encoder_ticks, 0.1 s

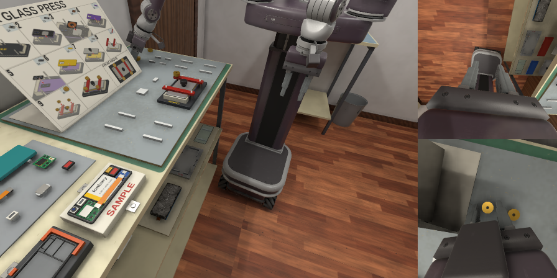R joints 57 39 60 52 -18 0 18, 342 -628 866, 26 -41 -88, -84 -54 0, 39. L joints -21 31 28 97 1 24 -161, 411 53 949, -1 -1 -100, 0 -100 1, 40. Torso joints 796. Base. Camera 1019 48 1253, -68 -28 -68, -43 90 6
2700,2494,2729,2638,1841,2051,2254,39,1813,2401,2369,3152,2063,2322,221,40,796,0,0,2048

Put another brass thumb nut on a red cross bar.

2701,2502,2720,2646,1839,2046,2252,39,1812,2401,2368,3151,2062,2323,222,40,795,0,0,2048
